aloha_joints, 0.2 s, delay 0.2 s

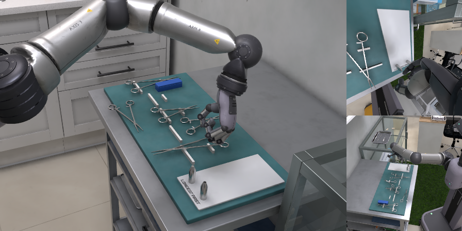R joints 107 -5 -74 87 49 -89 21, 362 -375 131, -26 67 -69, -34 -74 -58, 6, tips 15 26 90, 15 52 91, 5 36 62, -9 34 56. Torso joints 762. Base. Camera -294 -738 664, 69 47 -55, 58 -82 3
[1.876, -0.084, -1.296, 1.515, 0.852, -1.562, 0.364, 0.07, 0.015, 0.026, 0.090, 0.015, 0.052, 0.091, 0.005, 0.036, 0.062, -0.009, 0.034, 0.056, 0.762, 0.000, 0.000, 0.000]

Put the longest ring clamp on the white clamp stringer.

[1.743, -0.235, -1.366, 1.555, 0.877, -1.522, 0.693, 0.07, 0.015, 0.026, 0.091, 0.015, 0.052, 0.091, 0.005, 0.036, 0.062, -0.009, 0.034, 0.056, 0.761, 0.000, 0.000, 0.000]
